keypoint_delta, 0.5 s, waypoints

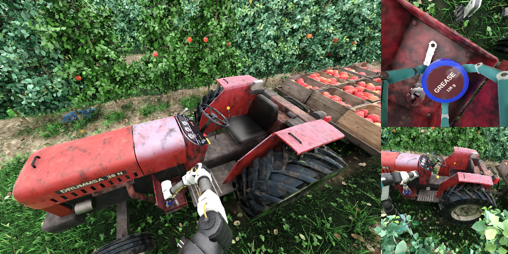R -195 1386 444, -2 100 -2, -94 -2 -35, 73, tips 0 -43 199, 38 22 199, -35 22 199. Base. Head -52 44. Camera 1933, 0 70 72, 100 0 0

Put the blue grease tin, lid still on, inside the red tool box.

R500558500485500496513501507t501519498i474482492m519491497 B500500500
